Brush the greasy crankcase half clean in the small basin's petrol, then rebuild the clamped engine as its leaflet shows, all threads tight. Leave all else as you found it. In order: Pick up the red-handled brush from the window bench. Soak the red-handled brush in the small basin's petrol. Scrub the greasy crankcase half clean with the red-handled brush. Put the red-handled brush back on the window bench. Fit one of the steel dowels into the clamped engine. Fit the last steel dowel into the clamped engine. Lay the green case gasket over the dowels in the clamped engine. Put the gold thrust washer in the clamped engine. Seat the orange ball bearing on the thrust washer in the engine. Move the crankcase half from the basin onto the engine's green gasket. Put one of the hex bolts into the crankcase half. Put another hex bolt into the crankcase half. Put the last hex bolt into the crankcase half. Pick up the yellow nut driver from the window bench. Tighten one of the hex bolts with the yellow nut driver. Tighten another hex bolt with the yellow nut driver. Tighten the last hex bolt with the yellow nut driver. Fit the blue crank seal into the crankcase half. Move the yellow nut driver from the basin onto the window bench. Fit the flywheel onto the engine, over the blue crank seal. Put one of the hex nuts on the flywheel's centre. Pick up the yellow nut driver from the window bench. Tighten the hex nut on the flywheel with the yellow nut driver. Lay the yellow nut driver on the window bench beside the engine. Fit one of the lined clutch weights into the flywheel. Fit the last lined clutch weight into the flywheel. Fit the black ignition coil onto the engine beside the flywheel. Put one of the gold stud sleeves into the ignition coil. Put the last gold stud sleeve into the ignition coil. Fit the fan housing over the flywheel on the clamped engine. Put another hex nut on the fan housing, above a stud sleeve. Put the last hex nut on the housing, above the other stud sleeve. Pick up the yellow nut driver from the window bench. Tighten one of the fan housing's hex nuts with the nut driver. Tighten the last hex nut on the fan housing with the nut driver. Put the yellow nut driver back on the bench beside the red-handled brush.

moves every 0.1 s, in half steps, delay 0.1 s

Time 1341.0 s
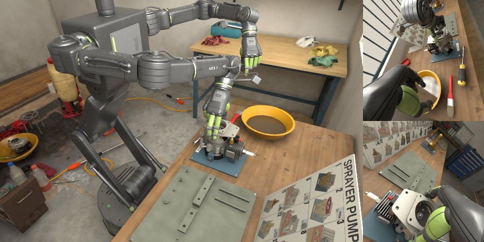C537 R533630416503600501451502413093t515493624i523602625m506600626r490543556l478542551e481567399 L568606483501600500498500600019t515477624i515429626m506457574r490460566l479461560e529562570

R498500500
R496498502
R496498502
R496498500
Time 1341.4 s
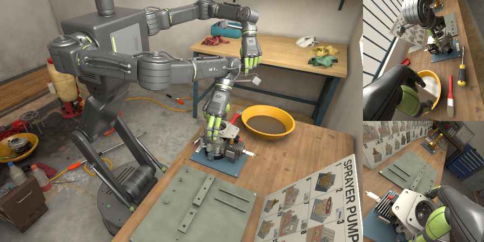C537 R533631416503600501451502413093t515493624i523602625m506600626r490543556l478542551e481568399 L568606483501600500498500600019t515477624i515429626m506457574r490460566l479461560e529562570

R496500498
R496500498
hold
R498498500
